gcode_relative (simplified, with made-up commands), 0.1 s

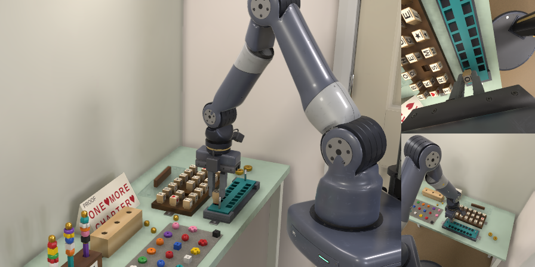R 209 -362 61, 0 0 -100, -67 75 0, 19. Base. Camera 940 1095 836, -40 -85 -35, -91 42 2

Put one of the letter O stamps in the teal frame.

G91 G1 X-0.6 Y0.5 Z-4.4 A0.0 B0.0 C0.0 S0.0
